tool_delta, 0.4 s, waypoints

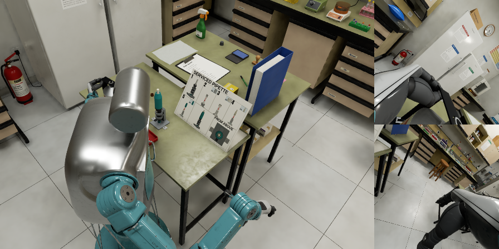R 302 1019 500, 0 100 0, 91 0 42, 96, tips 15 -12 123, 21 106 124, 4 106 125. L -456 1054 1358, 56 0 83, 83 -9 -56, 0, tips 16 -41 123, 21 -51 125, 5 -53 125. Base. Camera 1226, 3 72 69, 100 -4 0

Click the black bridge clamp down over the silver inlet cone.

R500500500500500502500 L497499500502501504501t510458472i497528483m500517490 B500500500
